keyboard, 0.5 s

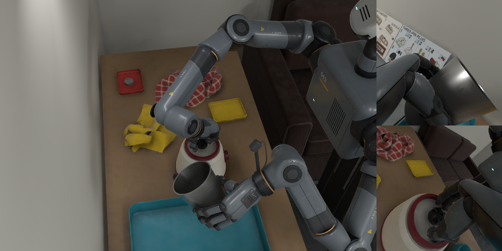R 55 1078 824, 0 100 -2, 72 1 70, 49, tips 16 14 124, 26 79 125, 6 79 125, -13 40 66. L 53 931 529, -71 62 33, 41 -1 91, 90, tips 16 24 117, 27 -83 125, 6 -82 126, -16 -83 122. Camera 1241, 1 77 64, 100 -1 0

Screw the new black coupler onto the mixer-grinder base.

R> a1 s1 i1 q57 L> x15
